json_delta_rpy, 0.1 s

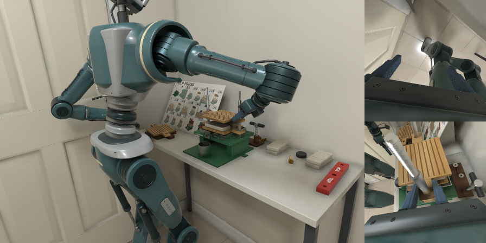R 401 -204 939, 0 75 -67, 100 -1 -1, 33. L 119 270 716, -3 -11 -99, 29 -95 9, 110. Base. Camera -377 -803 1239, 59 75 -30, 77 -63 -7

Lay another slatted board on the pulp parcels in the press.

{"right": {"position": {"x": -0.3, "y": -0.4, "z": -6.5}, "grip": 0.00}}
